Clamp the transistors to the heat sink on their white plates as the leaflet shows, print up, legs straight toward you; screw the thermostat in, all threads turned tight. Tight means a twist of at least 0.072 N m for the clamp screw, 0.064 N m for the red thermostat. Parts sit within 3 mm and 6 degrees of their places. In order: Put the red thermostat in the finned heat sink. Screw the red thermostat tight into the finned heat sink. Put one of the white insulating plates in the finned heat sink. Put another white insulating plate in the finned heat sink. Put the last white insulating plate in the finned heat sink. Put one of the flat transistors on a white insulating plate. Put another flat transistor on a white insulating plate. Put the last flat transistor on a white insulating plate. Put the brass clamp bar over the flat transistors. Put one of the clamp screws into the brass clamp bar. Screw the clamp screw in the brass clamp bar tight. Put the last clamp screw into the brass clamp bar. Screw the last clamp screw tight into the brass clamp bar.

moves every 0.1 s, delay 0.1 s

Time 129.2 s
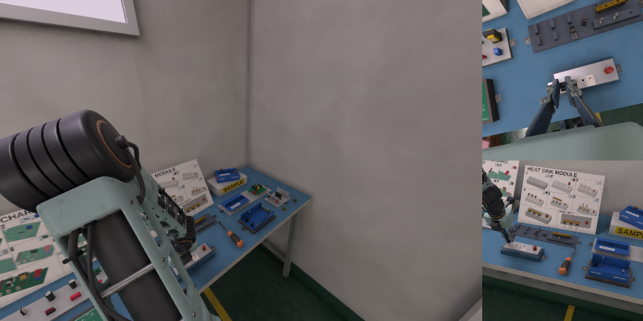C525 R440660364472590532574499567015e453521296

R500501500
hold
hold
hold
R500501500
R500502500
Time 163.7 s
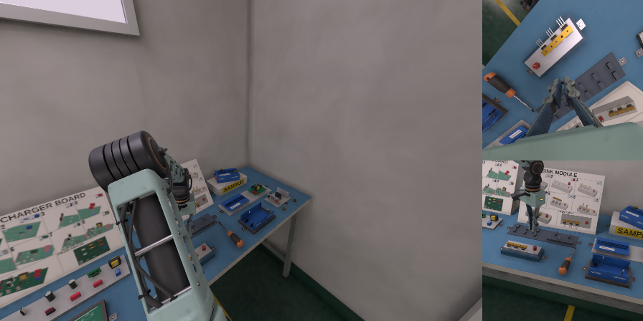C525 R442653390500600500411500454008e455532319

R501499485500452500500
R501499484500452500500
R500500483500452500500
R501500484500453499500
R501501485500454499500
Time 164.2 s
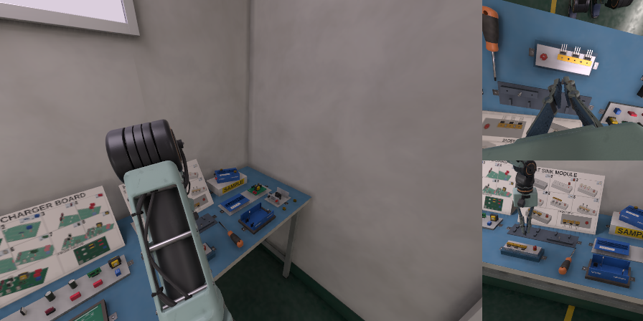C525 R442652381500600500482500402008e463526317

R500501486500455500500
R500501487500456500500
R500501488500457500500
R500502488500458500500
R501502488500459500500
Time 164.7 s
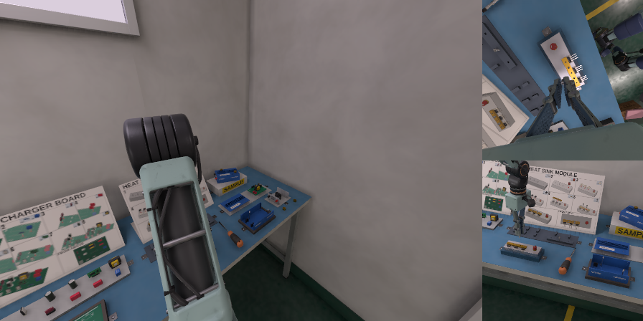C525 R442653373500600499567499426008e470523316

R501502490500461500500
R500502491500463500500e505498498
R500503492500465500500e504498499
R500503492500467500500
R500503494501469500500
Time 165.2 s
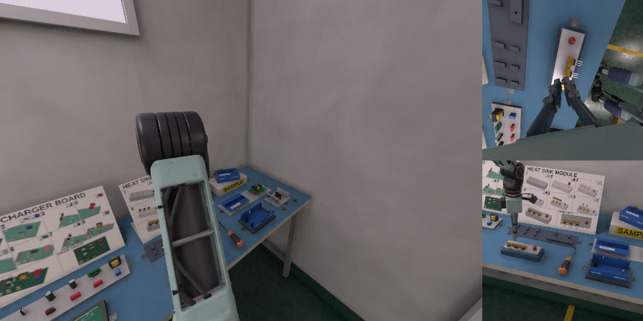C525 R442655369500600499598499479008e474522316

R500503495501471500500
R500503496500474500500
R500504498500478500500
R501504499500485500500
R500503500500493500500
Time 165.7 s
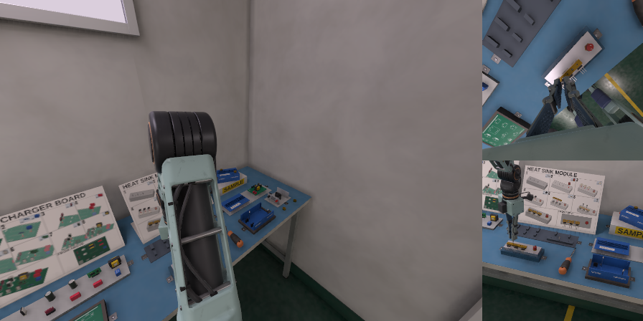C525 R442656367500600500597500523008e476522317

hold
hold
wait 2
R500501500
hold
hold
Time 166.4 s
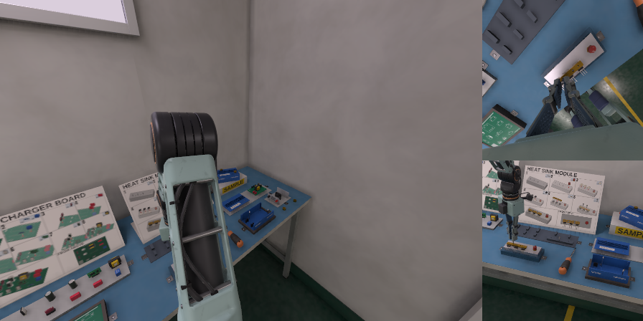C525 R442657367500600500597500525008e476523318

hold
hold
hold
R500501499
R501502499
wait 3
R499501500500499499500
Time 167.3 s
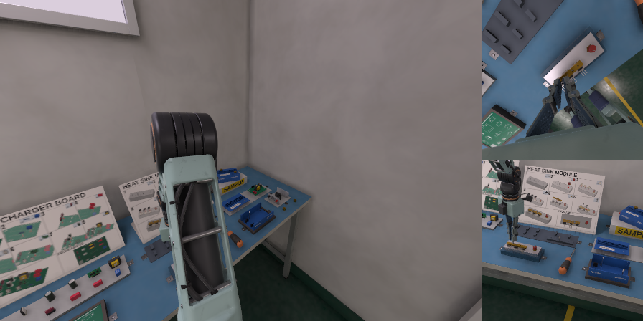C525 R443658367500600500597500525008e476523318

hold
R500502500
R501502500
R500502500
R500502500
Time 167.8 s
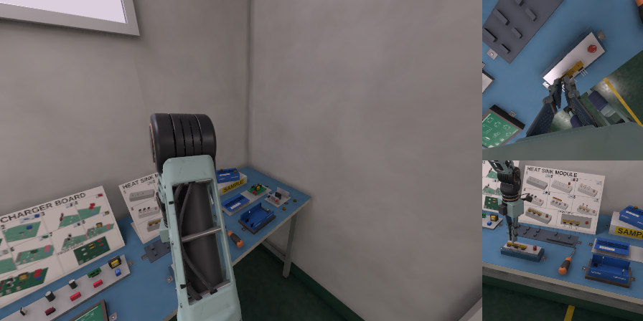C525 R442659367501600500597499526008e476523319

hold
hold
hold
R500504500
R500508500
R500508500
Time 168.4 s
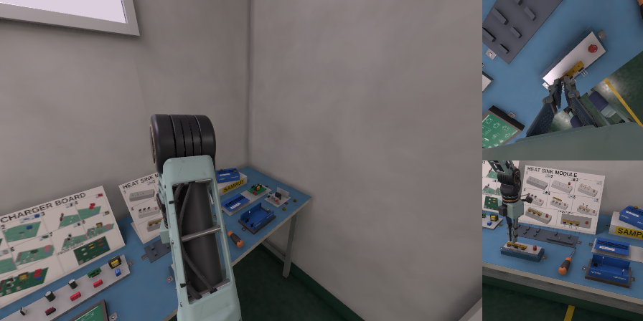C525 R442661367501600500597499526008e475524320

R500506500
R500504500
R500503500
hold
hold
